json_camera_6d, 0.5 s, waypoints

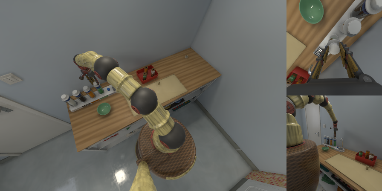R -454 -122 1002, -1 47 88, -95 -27 13, 40. Base. Camera 1055, 0 -47 -88
{"arm": {"position": [-0.454, -0.122, 1.002], "rotation": [-0.300, 0.839, -0.454, -0.954, -0.268, 0.134], "gripper": 0.040}, "base": [0.000, 0.000, 0.000]}

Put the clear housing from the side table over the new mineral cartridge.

{"arm": {"position": [-0.455, -0.122, 1.002], "rotation": [-0.989, 0.126, -0.082, -0.150, -0.875, 0.461], "gripper": 0.001}, "base": [0.000, 0.000, 0.000]}
